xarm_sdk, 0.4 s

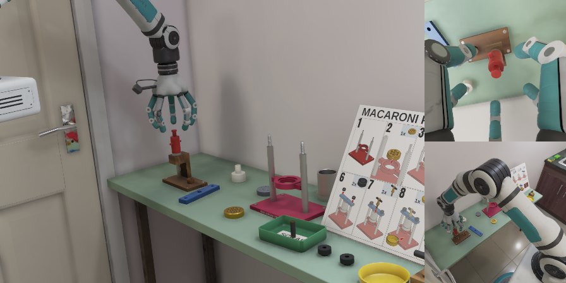R 663 18 185, 0 0 -100, 99 17 0, 89, tips 0 -53 147, 50 -16 146, 31 42 146, -31 43 147, -51 -16 147. Camera -461 -1169 542, 71 66 -25, 66 -75 -9
arm.set_servo_cartesian([663.4, 18.4, 184.8, 179.9, -0.2, 99.6])
arm.set_gripper_position(480)
arm.move_thumb(0.0, -52.6, 146.6)
arm.move_index(50.0, -16.3, 146.4)
arm.move_middle(31.2, 42.1, 146.2)
arm.move_ring(-31.1, 42.9, 146.7)
arm.move_little(-50.8, -16.5, 146.6)

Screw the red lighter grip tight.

arm.set_servo_cartesian([663.0, 18.2, 225.7, 180.1, -0.3, 99.6])
arm.set_gripper_position(486)
arm.move_thumb(0.0, -53.5, 146.6)
arm.move_index(50.5, -16.4, 146.4)
arm.move_middle(31.6, 42.5, 146.2)
arm.move_ring(-31.6, 43.4, 146.8)
arm.move_little(-50.7, -16.6, 146.6)
